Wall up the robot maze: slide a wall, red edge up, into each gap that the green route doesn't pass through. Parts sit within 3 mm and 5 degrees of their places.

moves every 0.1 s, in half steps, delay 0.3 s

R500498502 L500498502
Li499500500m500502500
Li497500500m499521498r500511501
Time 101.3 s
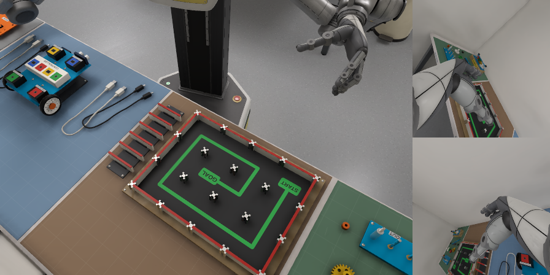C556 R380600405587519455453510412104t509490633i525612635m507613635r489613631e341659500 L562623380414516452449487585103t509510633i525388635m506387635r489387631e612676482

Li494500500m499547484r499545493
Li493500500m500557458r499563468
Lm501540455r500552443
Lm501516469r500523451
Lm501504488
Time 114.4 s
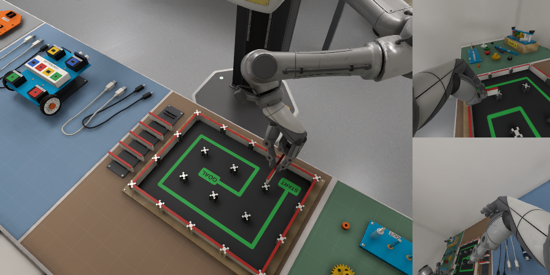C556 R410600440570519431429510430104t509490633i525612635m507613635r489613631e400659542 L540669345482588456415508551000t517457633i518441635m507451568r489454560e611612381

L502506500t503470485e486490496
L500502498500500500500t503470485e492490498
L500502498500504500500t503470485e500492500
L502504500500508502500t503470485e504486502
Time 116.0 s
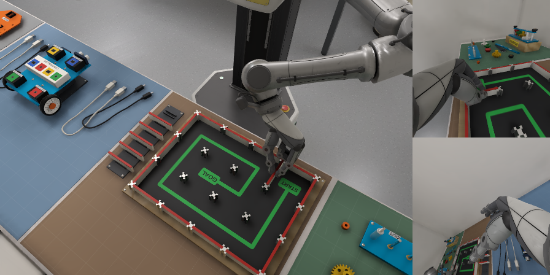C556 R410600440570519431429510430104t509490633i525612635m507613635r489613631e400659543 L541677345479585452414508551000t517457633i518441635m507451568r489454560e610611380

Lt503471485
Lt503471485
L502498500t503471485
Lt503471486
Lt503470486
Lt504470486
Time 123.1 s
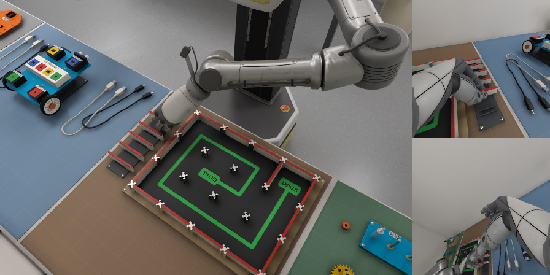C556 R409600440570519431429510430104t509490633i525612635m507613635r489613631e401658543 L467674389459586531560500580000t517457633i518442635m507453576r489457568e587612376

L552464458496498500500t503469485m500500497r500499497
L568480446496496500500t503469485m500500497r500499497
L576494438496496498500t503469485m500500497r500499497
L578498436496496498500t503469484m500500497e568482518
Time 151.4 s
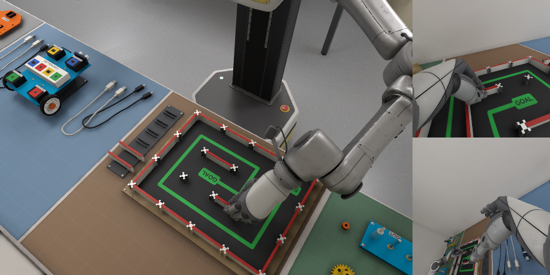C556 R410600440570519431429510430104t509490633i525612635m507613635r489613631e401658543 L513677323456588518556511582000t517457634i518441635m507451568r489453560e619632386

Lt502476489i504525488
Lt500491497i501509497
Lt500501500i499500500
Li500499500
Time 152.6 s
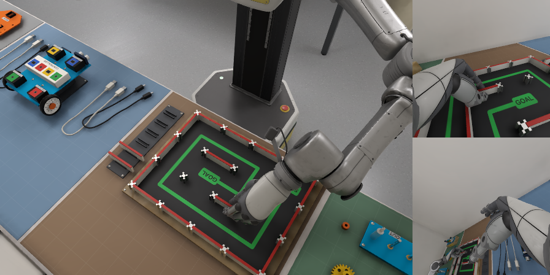C556 R410600440570519431429510430104t509490633i525612635m507613635r489613631e401658543 L513678323456588519556511582006t516465634i517433635m507452572r489456565e619632386

L498464504m499500502r500500503
L484450514m500500502
L466446524502500500500m500500502
L442462538504502500500m500500502r500500501
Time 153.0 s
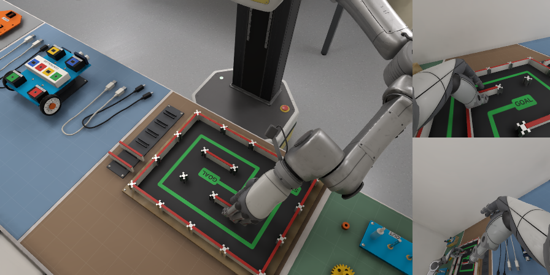C556 R410600440570519431429510430104t509490633i525612635m507613635r489613631e401658543 L512673323456588519556511582007t516466635i517432635m507453577r489456570e619630385

L422484552504502500500m500500502
L414494556504502500500
L414496556504502500500m500500501
L414498558506502500500
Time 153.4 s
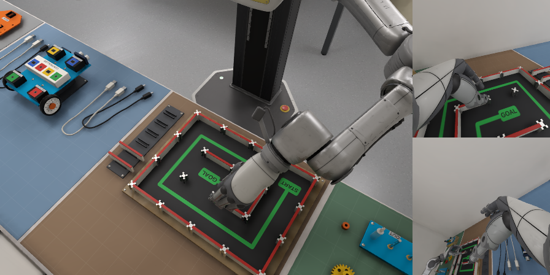C556 R410600440570519431429510430104t509490633i525612635m507613635r489613631e401658543 L500667331456587521557509582007t516466635i517432635m507453579r489456571e614625382

L414496558
L414498558504500498500
L414498558506502498500
L414498558506502500500
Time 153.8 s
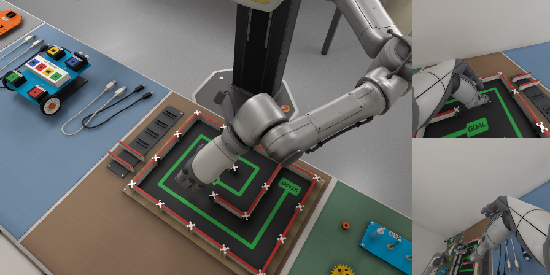C556 R410600440570519431429510430104t509490633i525612635m507613635r489613631e401658543 L481667343456586525558506582007t516466635i517432635m507453580r489456572e601625379

L416498556504500500500
L418502556504500500500
L426508552504502500500
L446518538
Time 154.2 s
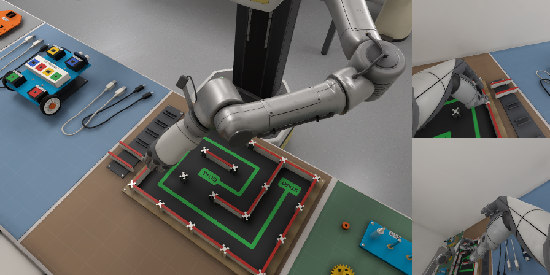C556 R410600440570519431429510430104t509490633i525612635m507613635r489613631e401658543 L460667357457586529558501581007t516466635i517432635m507453580r489456572e585625377

L470522522
L488514510
hold
hold
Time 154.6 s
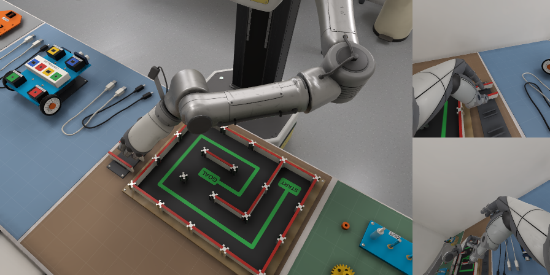C556 R409600440570519431429510430104t509490633i525612635m507613635r489613631e401658543 L449671364458585531559500581007t516466635i517432635m507453580r489456572e573627377

hold
hold
L502510500
L502520498500502500500
L502522498
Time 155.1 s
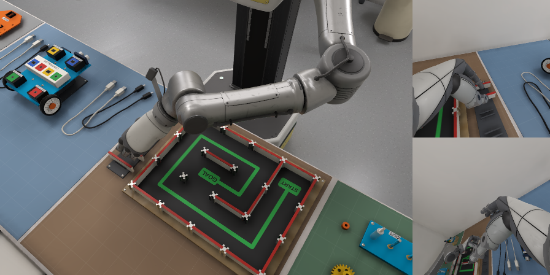C556 R409600440570519431429510430104t509490633i525612635m507613635r489613631e401658543 L449671364458585531559500581007t516466635i517432635m507453580r489456572e573627377

L502520500500502500500
L504516502
L504512500t501497500
L502506500t501494500i500504500
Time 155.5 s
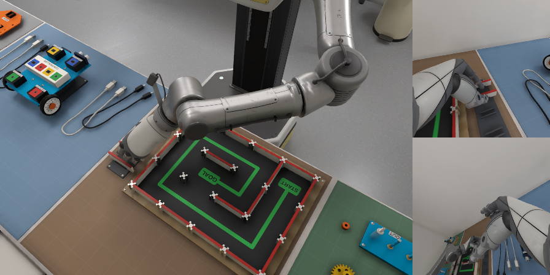C556 R409600440570519431429510430104t509490633i525612635m507613635r489613631e401658543 L449676364458585531560500580007t516466635i517432635m507453580r489456572e572630378

hold
Lt501495500i500504500
Lt501495500i501504500
Lt501495500i501504500
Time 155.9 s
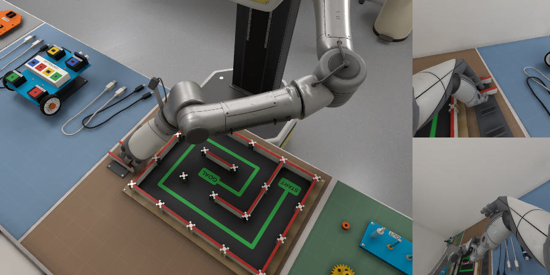C556 R409600440570519431429510430104t509490633i525612635m507613635r489613631e401658543 L449678364458585531560500580001t517461635i517435635m507453580r489456572e572631378

Lt501495500i501504500
Lt501492497i501507497r500500499
Lt502480491i503520491m500500497r500500497
Lt504468484i506530484
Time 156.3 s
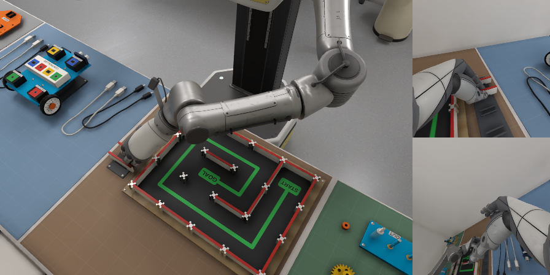C556 R409600440570519431429510430104t509490633i525612635m507613635r489613631e401658543 L449678364458585531560500580000t517458635i518438636m507453580r489456572e572631378

L502484502t504467482i506531483m500500496r500500497
L504468500t504467483m500500497r500500497
L508452500500498500500t504468483m500500497r500500497
L512446500500494500500t504469484m500500497r500500497
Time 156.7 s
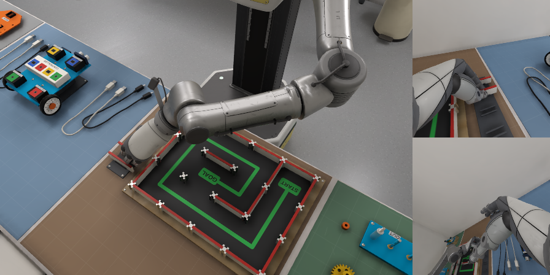C556 R409600440570519431429510430104t509490633i525612635m507613635r489613631e401658543 L449677364458585531560500580000t518456634i517440635m507453577r489456568e573630378

L518454500500482500500t504469484m500500497r500499497
L526466498500470498500t504469484m500500497r500499497
L530478496498464498500t504469484m500500497r500499497
L534484494498462498500t504469484m500500497
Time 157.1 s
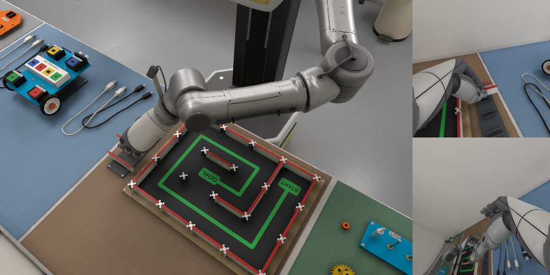C556 R409600440570519431429510430104t509490633i525612635m507613635r489613631e401658543 L451667363456585528554500584000t518455634i518440635m507452573r489456564e575624377

L534492494498462496500t504469484m500500497r500499498
L536496494498462496500t504469484m500499498
L536498496498462496500t504469484r499499499
L536498496498464496500t504469484
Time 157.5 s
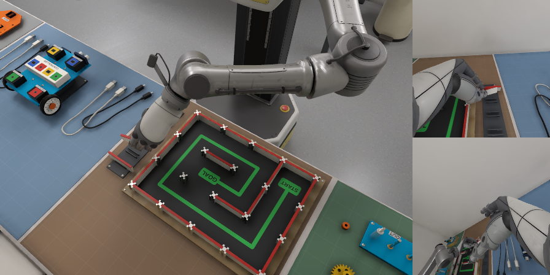C556 R410600440570519431429510430104t509490633i525612635m507613635r489613631e401658543 L458664361451586515529500596000t518455634i518440635m507452569r489455561e578618376

L534500494498464496500t504469484
L534500494498462496500t504469484
L534500496498462496500t504469484
L534500496498462496500t504469484
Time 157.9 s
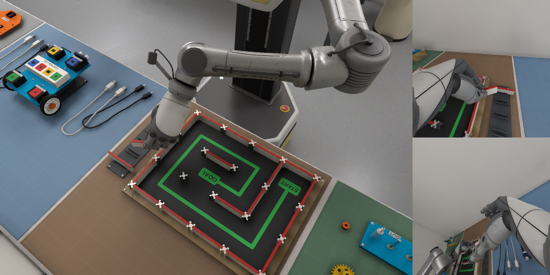C556 R410600440570519431429510430104t509490633i525612635m507613635r489613631e401658543 L465663359451587500502501600000t518455634i518440635m507451568r488454560e578616376

L534500496500462496500t504469484
L534500494500462496500t504469484
L532500494498462496500t504469484
L532500496498462496500t504469484e470490502
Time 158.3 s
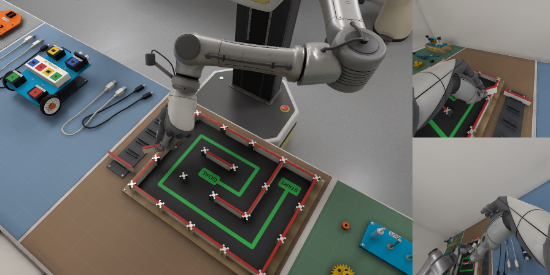C556 R409600440570519431429510430104t509490633i525612635m507613635r489613631e401658543 L472663357454588485473503596000t518455634i518440635m507451568r488454560e575616376

L532500496498462496500t504469484e468474502
L534500494500462496500t504469484e466462502
Re502502498 L532502494500464496500t504469484e466458504
L532502494500464496500t504469484e466462506
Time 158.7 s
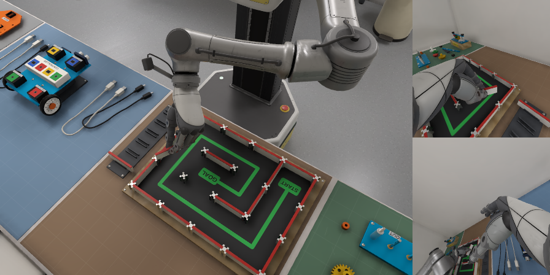C556 R409600440570519431429510430104t509490633i525612635m507613635r489613631e401658543 L479663355462588472447504585000t518455634i518440635m507451568r488454560e570613376

L532502494500462496500t504469484e464464508
L532504492498464496500t504469484e468470508
L530510492498474496500t504469484e478478506
L526514494500484498500t504469484e490482504
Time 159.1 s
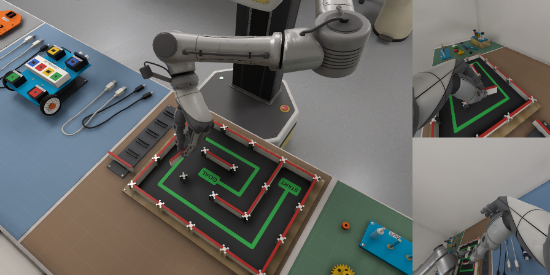C556 R409600440570519431429510430104t509490633i525612635m507613635r489613631e401658543 L487664353473588462426506567000t518455634i518440635m507451568r488454560e563604378

L516508498t504469484e496490502
L508500500t504469484e494496502
Lt504469484
Lt504469484
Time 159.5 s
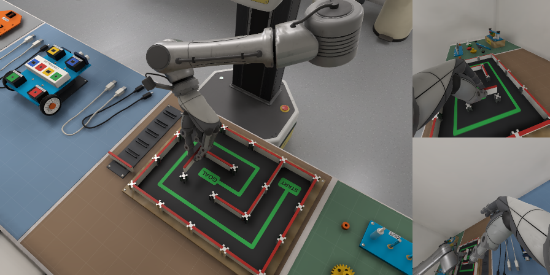C556 R409600440570519431429510430104t509490633i525612635m507613635r489613631e401658543 L492667352479588458418508556000t518455634i518440635m507451568r488454560e561599378

Lt504469484
L500504504500500498500t504469484
L498508506498500496500t504469484
L498508506t504469484e480498504
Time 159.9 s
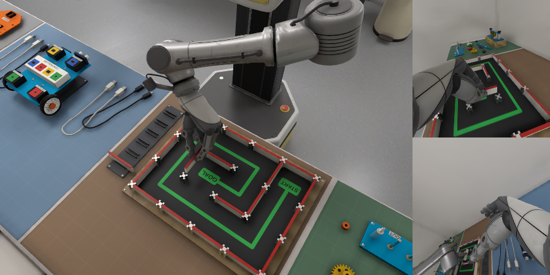C556 R409600440570519431429510430104t509490633i525612635m507613635r489613631e401658543 L492667352480589458418508556000t518455634i518440635m507451568r488454560e561599379

L498506506498500496500t504469484e484496504
L498506508498502496500t504469484e484500504
L498508506498502496500t504469484e480496506
L498506504498500498500t504469484e480494506
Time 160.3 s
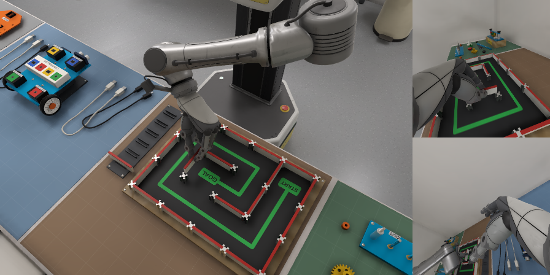C556 R409600440570519431429510430104t509490633i525612635m507613635r489613631e401658543 L491668353482589457418511556000t518455634i518440635m507451568r488454560e558599379

L502508502t504469484e486496504
L506508500500498500500t504469484e492500502
L506506500500496500500t504469484e488496504
L504506500500496500500t504469484i506532483e486498504
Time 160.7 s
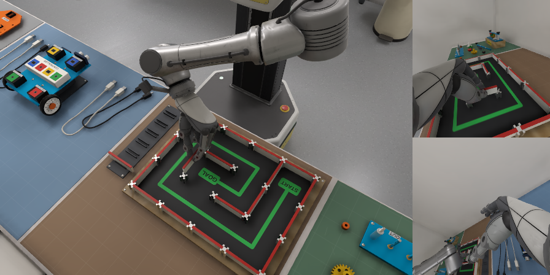C556 R409600440570519431429510430104t509490633i525612635m507613635r489613631e401658543 L490671354484588456419513556000t518455634i518440635m507451568r488454560e555597380

L502504498t504469484
L502502498500504500500t504469484
L504504498500508502500t504469484
L506504500498506502500t504469484
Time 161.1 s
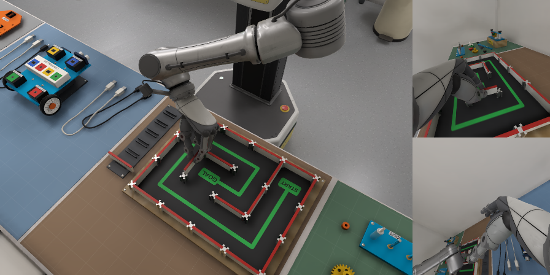C556 R409600440570519431429510430104t509490633i525612635m507613635r489613631e401658543 L491672353485588455417514555000t518455634i518440635m507451568r488454560e553596381

L502504502498500502500t504469484
L500504502498494502500t504468484
L504508504496496502500t504469484
L506510504494500504500t504469484
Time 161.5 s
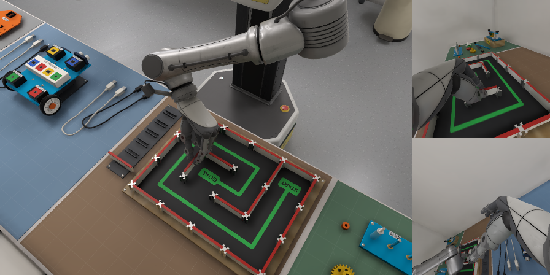C556 R409600440570519431429510430104t509490633i525612635m507613635r489613631e401658543 L490673353483588455419513557000t518455634i517440635m507451568r488454560e554597380

L506512504t504469484
L506516504t504469484
L506518504500502500500t504469484
L506518502498502502500t504469484
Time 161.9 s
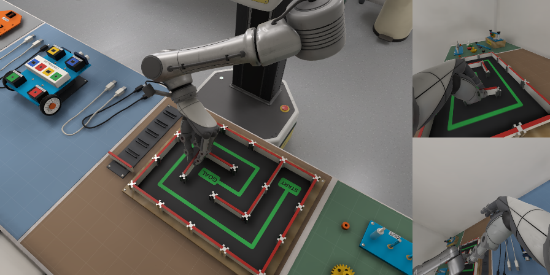C556 R409600440570519431429510430104t509490633i525612635m507613635r489613631e401658543 L490674353481586452418513556000t518455634i518440635m507451568r488454560e554598380

L504518500t504470485
L504518500t504470485
L504516500500500500500t504469484i507532483
L502500498t504469484
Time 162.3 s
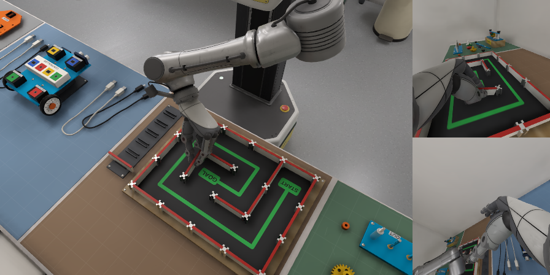C556 R410600440570519431429510430104t509490633i525612635m507613635r489613631e401658543 L491676353480585451418513556000t518455633i517439635m507451568r488454560e554599380

L502500500502500500500t504469484
Lt504469484
L504502500t504469484
Lt504469484
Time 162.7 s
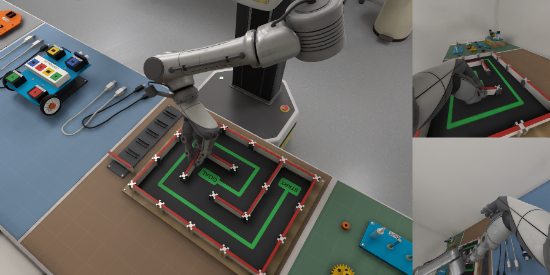C556 R409600440570519431429510430104t509490633i525612635m507613635r489613631e401658543 L491676353480585452418513556000t518455633i517439635m507451568r488454560e554599380

Lt504469484
Lt504469484
L504498500502500498500t504469484
L504492500t504469484
L504486500t504469484
L502478502t504469484
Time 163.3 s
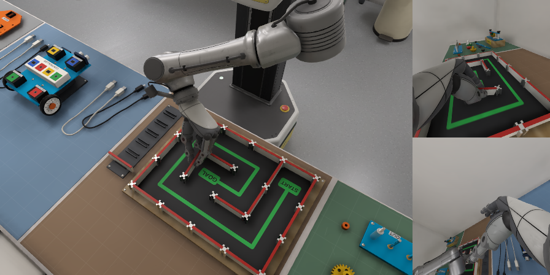C556 R409600440570519431429510430104t509490633i525612635m507613635r489613631e401658543 L491675353481586452418513556000t518455633i517439635m507451568r488454560e554599380

L502474502t504469484
L502474500t504469484
L504476496t504469484
L508480494t504469484
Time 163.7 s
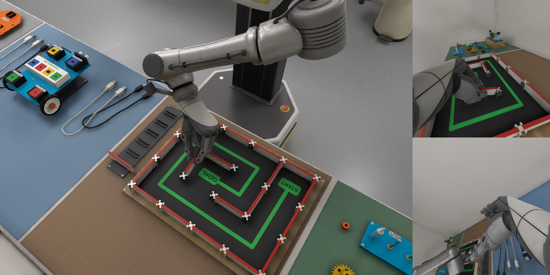C556 R409600440570519431429510430104t509490633i525612635m507613635r489613631e401658543 L491672353481586452419513556000t518455633i517439635m507451568r488454560e555596380

L508486494t504469484
Lt504469484
Lt504469484
Lt504469484
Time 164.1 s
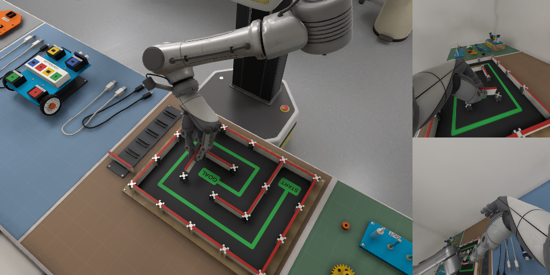C556 R409600440570519431429510430104t509490633i525612635m507613635r489613631e401658543 L492668352481586452418513556000t518455633i517439635m507451568r488454560e556593380

Lt504469484
Lt504469484
Lt504469484
L504500500t504469484
Lt504469484
Lt504469484
Lt504469484
Lt504469484
L504498500498500502500t504469484
L502502502494500506500t504469484
L500506506490500508500t504469484
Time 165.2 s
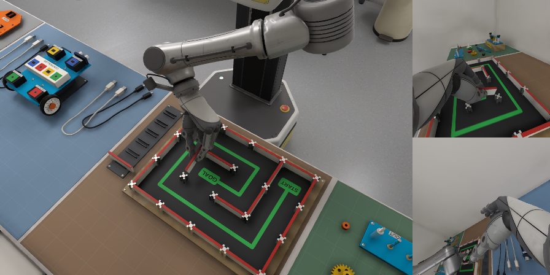C556 R409600440570519431429510430104t509490633i525612635m507613635r489613631e401658543 L492668352481586452418513556000t518455633i517439635m507451568r488454560e556594380

L500508508486500510500t504469484
L500506506486500510500t504469484
L500506506486500510500t504469484
L500506506486500510500t504469484e484502504
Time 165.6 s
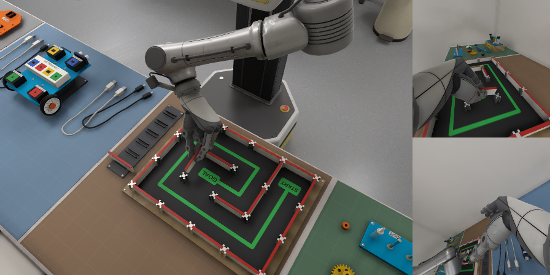C556 R409600440570519431429510430104t509490633i525612635m507613635r489613631e401658543 L491669353476581446418513555000t518455633i517439635m507451568r488454560e556595380

L500508506488502510500t504469484e482494506
L500506506488502508500t504469484e482496506
L504508504492498504500t504469484
L506508500498496502500t504469484
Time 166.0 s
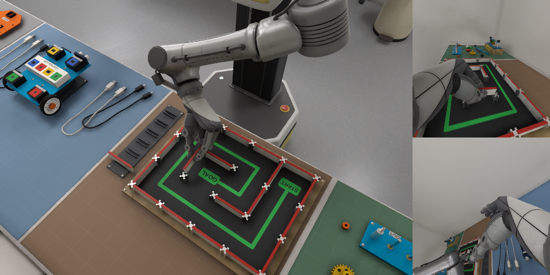C556 R409600440570519431429510430104t509490633i525612635m507613635r489613631e401658543 L490670353470573439417512555000t518455633i517439635m507451568r488454560e554595381

L506508496500496500500t504469484
L504506498500496500500t504469484
L502504498t504469484
L500502498500502500500t504469484
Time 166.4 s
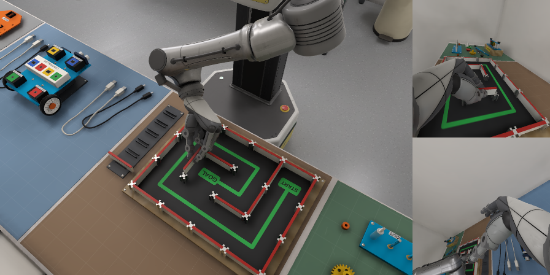C556 R409600440570519431429510430104t509490633i525612635m507613635r489613631e401658543 L491672353470571436416512553000t518455633i517439635m507451568r488454560e552596381

L502504498500508500500t504469484
L504506498498508502500t504469484
L502506498498500502500t504469484
L500508498498494502500t504469484
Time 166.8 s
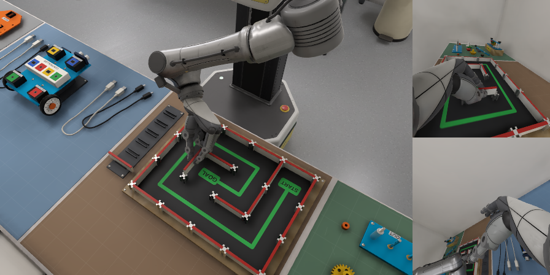C556 R409600440570519431429510430104t509490633i525612635m507613635r489613631e401658543 L491673353469570436417512554000t518455633i517439635m507451568r488454560e552596381

L500510500498498502500t504469484e486504504
L502512500498502502500t504469484e488498504
L502512498504502498500t504469484e490494504
L502512496512500492500t504469484e492492504
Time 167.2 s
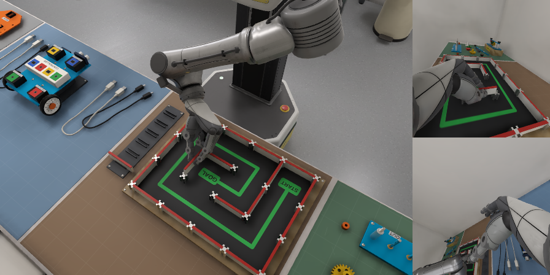C556 R409600440570519431429510430104t509490633i525612635m507613635r489613631e401658543 L491674354468568434416512553000t518455633i517439635m507451568r488454560e551597381

L500516494518500488500t504469484e496498502
L500520494520500486500t504469484
L502502498500500500500t504470484
R502500496 Lt504470484
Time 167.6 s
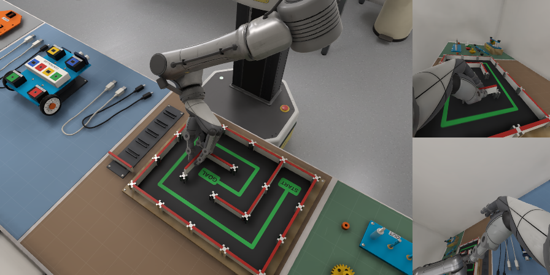C556 R410600440570519431429510430104t509490633i525612635m507613635r489613631e401658543 L491675354472574440417513554000t518454633i517439635m507451568r488454560e550594382

Lt504469484
L502502498t504469484
Lt504469484
Lt504469484
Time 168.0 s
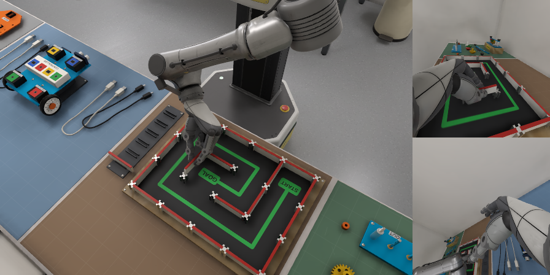C556 R409600440570519431429510430104t509490633i525612635m507613635r489613631e401658543 L491675354471573438417513554000t518454633i517439635m507451568r488454560e550594382

Lt504469484
L502498498t504469484
L502492498t504469484
L502488498t504469484
L502484500t504469484
L502478500t504469484
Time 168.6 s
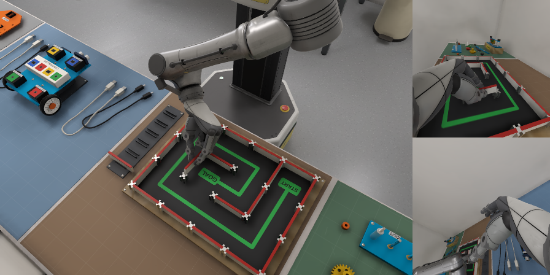C556 R409600440570519431429510430104t509490633i525612635m507613635r489613631e401658543 L491674353471573438417513554000t518454633i517439635m507451568r488454560e550593382

L504474500t504469484
L504478498t504469484
L506486492t504469484
L506492490t504469484
